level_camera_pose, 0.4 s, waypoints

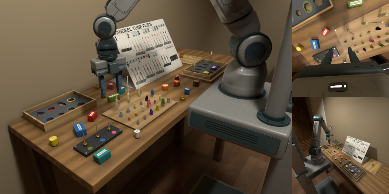R -132 354 750, 0 100 0, 84 0 55, 49. Base. Camera 480, -1 46 89, 100 3 0
R467588437500600500584500555049 B500500500

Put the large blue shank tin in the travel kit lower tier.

R440601421500600500587501549049
